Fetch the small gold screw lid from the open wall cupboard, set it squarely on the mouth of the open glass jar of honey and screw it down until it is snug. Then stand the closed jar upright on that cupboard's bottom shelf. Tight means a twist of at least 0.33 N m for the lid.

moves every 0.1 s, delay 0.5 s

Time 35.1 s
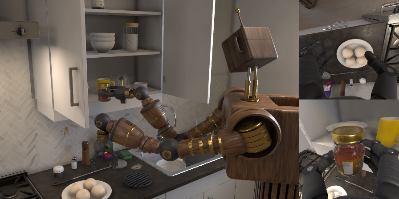C514 R440590663415510552552499585061t500460645i523538647m500539646r477538646e544649625 L447667585500600505408502461073t500546645i523456646m500456646r477455646e525632554

R501501503501510500500
R501501501501506500500
hold
hold
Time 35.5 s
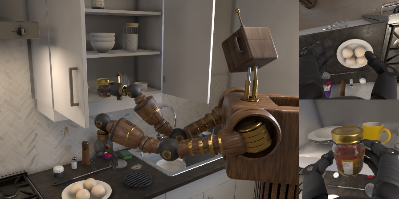C514 R440587668431510571572499570061t500460645i523538647m500539646r477538646e541643623 L447667585500600505408502461073t500546645i523456646m500456646r477455646e525632554

hold
hold
R495499508
R489500517
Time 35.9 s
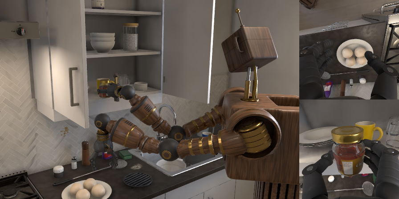C514 R439588669441510580580499560061t500460645i523538647m500539646r477538646e539639622 L447667585500600505408502461073t500546645i523456646m500456646r477455646e525632554

R485501523
R483501525
R484501524
R486501521
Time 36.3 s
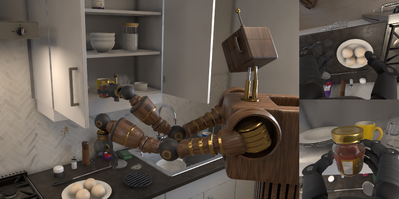C514 R438589670441510580580498560061t500460645i523538647m500539646r477538646e539638623 L447667585500600505408502461073t500546645i523456646m500456646r477455646e525632554

R491503514
R495503507
R498505503
R500504502
